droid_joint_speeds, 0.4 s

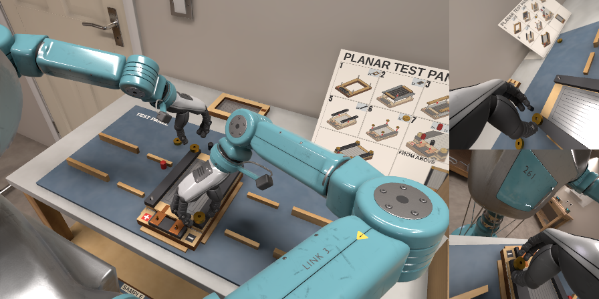R joints 99 34 -99 101 125 -70 -77, 393 -80 68, -1 1 -100, -69 72 1, 32, tips 15 23 124, 24 70 126, 6 71 126. L joints 109 26 -104 96 66 -56 58, 574 46 105, 0 0 -100, -92 40 0, 34, tips 15 -22 125, 24 -71 125, 7 -71 125. Torso joints 268. Base. Camera 64 -313 614, 66 35 -67, 47 -88 0

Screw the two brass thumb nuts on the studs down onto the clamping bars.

[0.00, 0.03, 0.00, 0.04, -0.02, 0.05, 0.08, 0.81, 0.000, 0.013, 0.001, 0.000, -0.019, 0.001, 0.001, -0.018, 0.000, 0.00, 0.00, 0.00, 0.00, 0.00, 0.00, 0.00, 0.65, 0.000, 0.000, 0.000, 0.000, 0.000, 0.000, 0.000, 0.000, 0.000, 0.000, 0.000, 0.000, 0.000]
